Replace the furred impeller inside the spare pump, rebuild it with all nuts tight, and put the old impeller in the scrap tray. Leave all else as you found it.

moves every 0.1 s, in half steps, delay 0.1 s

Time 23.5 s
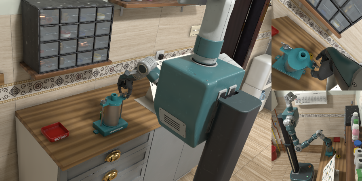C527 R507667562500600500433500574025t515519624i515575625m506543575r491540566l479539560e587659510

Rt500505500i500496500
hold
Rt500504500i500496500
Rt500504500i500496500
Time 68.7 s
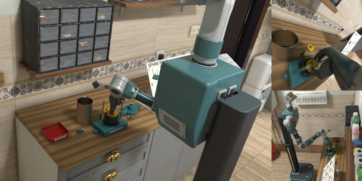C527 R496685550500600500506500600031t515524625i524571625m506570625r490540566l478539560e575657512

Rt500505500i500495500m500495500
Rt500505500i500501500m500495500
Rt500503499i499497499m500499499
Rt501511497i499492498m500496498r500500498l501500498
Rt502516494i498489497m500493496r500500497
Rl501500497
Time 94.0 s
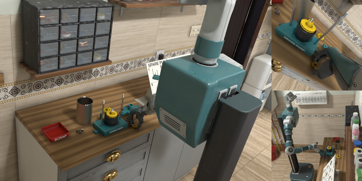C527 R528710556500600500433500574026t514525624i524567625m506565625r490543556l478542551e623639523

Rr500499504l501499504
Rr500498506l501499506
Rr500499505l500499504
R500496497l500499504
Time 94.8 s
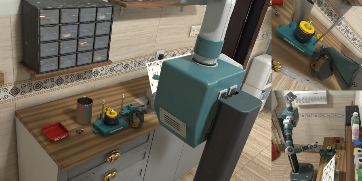C527 R528706556500600500433500574040t515519624i524574625m506574625r490540566l479539560e624638523

R500388497
R499384496
R499380496
R497382497t500497500i500504500m500503500
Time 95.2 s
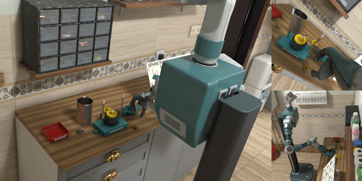C527 R528686556500600500433500574040t515519624i524574625m507574625r490540566l479539560e627630528

R488390495t500491500i500509500m500509500e490466532
R471404490500502500500t500486500i500514500m500514500e468486530
R437440485t500483500i500516500m500517500
R407476479t500486500i500514500m500514500
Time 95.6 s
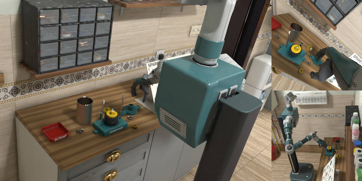C527 R526664556500600500433500574057t515511624i524583626m507583625r490540566l479539560e625624534

R389498476
R389502476
R407508479
R428520482
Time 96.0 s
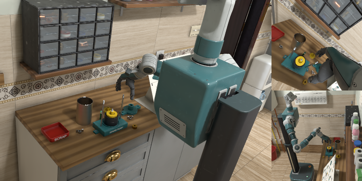C527 R505661552500600499433501574084t515497624i524597626m507596625r490540566l479539560e602635537

R460538489
R485556494
R500566497
R503566497e515514487
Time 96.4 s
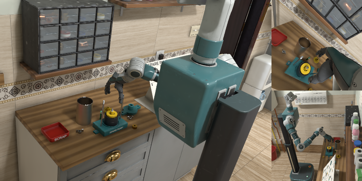C527 R495668551500600499433501574085t515497624i524597626m507597625r490540566l479539560e593640535

R500566497e513512487
R499566498
R499566496
R500564497
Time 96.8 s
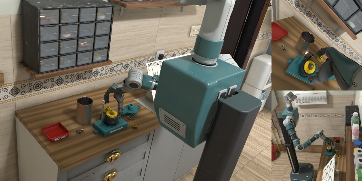C527 R495682551500600500433500575085t515497624i524597626m507597625r490540566l479539560e595643531

R500556497
R500546497
R500526497
R500510497
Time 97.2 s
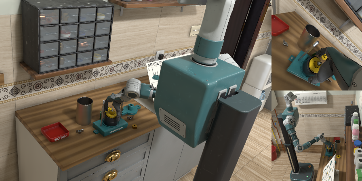C527 R495693551500600500433500575085t515497624i524597626m507597625r490540566l479539560e596646528

hold
Rt500504500i500498500m500497500
Rt500507500i500496500m500495500
Ri500496500m500495500
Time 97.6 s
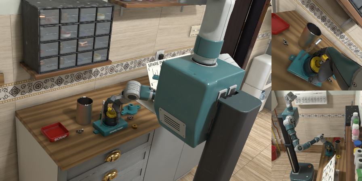C527 R495695550500600500433500575083t515498624i524596626m507596625r490540566l479539560e596646528

Rt500506500i500496500m500495500
Rt500506500i500496500m500495500
Rt500506500i500496500m500495500
Rt500501500i500496500m499500500
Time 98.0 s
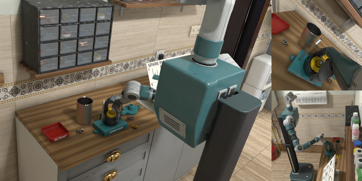C527 R495695550500600500433500575069t515506624i524590626m507589625r490540566l479539560e596646528

Ri500496500
Rt500506500i500499500m500497500
Rt501516500i499496500m500493500r500500498l500501498
Rt501524498i499491500m500489499r500500497l501500497
Rt501524498i499489500m500489499l501501497
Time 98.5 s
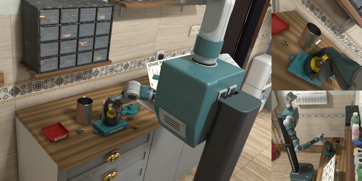C527 R495695551500600500433500575066t515508624i524589625m506589625r490540565l478539559e596646528

Ri499488500m500487499r500500497l501501497
Rr500500497
Rm500487498l500500498
Rm500488498r500500497l500500498
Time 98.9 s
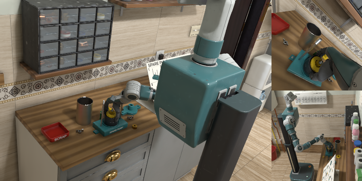C527 R495695551500600500433500575065t515509624i524588626m506588625r491540561l479540555e596646528

hold
Rr499501497l500501498
R500490497
R500472497
R499448498r500501499l500501498
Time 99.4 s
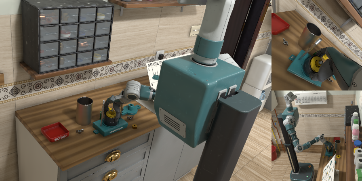C527 R495694550500600500433500575065t515508624i524588626m506588625r490541558l479541552e596646528

R500424497
R499410496e495474528
R499404493r500501499e492470531
R507418474
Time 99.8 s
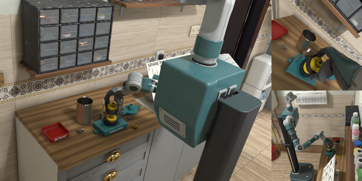C527 R495681551500600500433500575065t515508624i524588626m506588625r490542557l478542551e595643531

R516442442
R523472410
R522494393
R511520394
